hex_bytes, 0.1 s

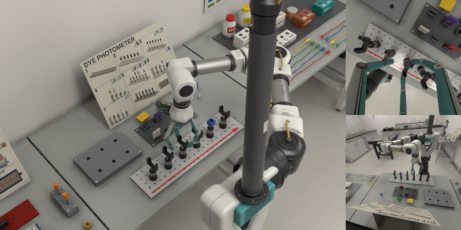R 22 1295 1022, -2 100 -3, 74 4 67, 56, tips 0 -38 199, 29 15 201, -29 15 200. Base. Camera 1406, 0 75 67, 100 0 0

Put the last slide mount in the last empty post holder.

800800800800800800B1080080080084B80C80B7B881380F800800800
